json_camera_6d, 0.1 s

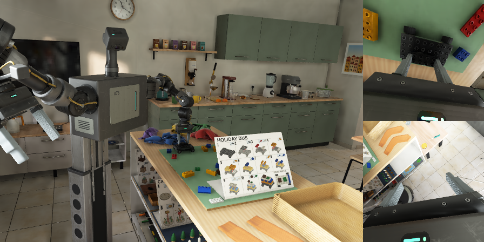R -302 49 580, 51 83 22, -8 31 -95, 110. L 13 146 1910, -5 97 25, -93 5 -36, 56. Base. Camera 702, 5 -97 -26
{"right": {"position": [-0.302, 0.049, 0.580], "rotation": [0.853, -0.469, -0.228, -0.083, 0.309, -0.948], "gripper": 0.110}, "left": {"position": [0.013, 0.146, 1.910], "rotation": [0.359, 0.253, -0.898, -0.932, 0.048, -0.359], "gripper": 0.056}, "base": [0.000, 0.000, 0.000]}

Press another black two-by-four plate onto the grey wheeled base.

{"right": {"position": [-0.303, 0.050, 0.579], "rotation": [0.853, -0.469, -0.228, -0.083, 0.309, -0.947], "gripper": 0.110}, "left": {"position": [0.013, 0.145, 1.909], "rotation": [0.359, 0.253, -0.898, -0.932, 0.049, -0.359], "gripper": 0.047}, "base": [0.000, 0.000, 0.000]}
